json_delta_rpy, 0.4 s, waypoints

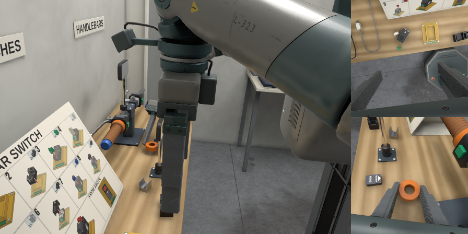R 553 -137 34, 17 68 -71, 97 -25 0, 47. L 417 436 297, 0 0 -100, 0 -100 0, 128. Base. Camera 392 818 553, 8 -92 -39, -99 -11 6

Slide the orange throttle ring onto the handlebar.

{"right": {"position": {"x": 0.3, "y": -5.4, "z": 66.5}, "rotation": {"roll": 6.8, "pitch": 16.5, "yaw": -21.7}, "grip": 0.29}, "left": {"position": {"x": -0.5, "y": 0.4, "z": 0.0}, "rotation": {"roll": 0.0, "pitch": -0.1, "yaw": 0.0}}, "base": {"forward": 0.0, "left": 0.1, "turn_left": 0.0}}
